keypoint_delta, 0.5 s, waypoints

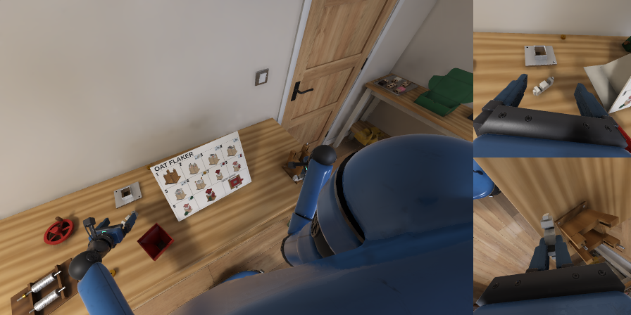R 313 690 452, 7 96 26, -15 -25 96, 17. L -477 739 268, -16 57 80, 98 0 20, 94. Base. Camera 864, 0 78 63, 100 0 0

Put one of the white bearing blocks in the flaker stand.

R527471529515475574541460551 L501500500500499501500499501 B500500500
